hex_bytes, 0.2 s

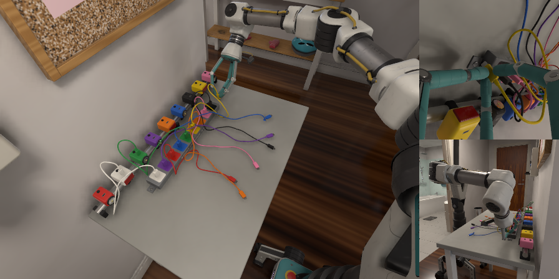R 13 631 732, -34 72 -61, -35 -70 -63, 6, tips 0 -7 196, 10 7 198, -10 0 197. Base. Camera 681, -3 79 62, 100 4 0

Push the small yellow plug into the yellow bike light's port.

80681886D7E180A80AFFF800800800800800800800800800800800800
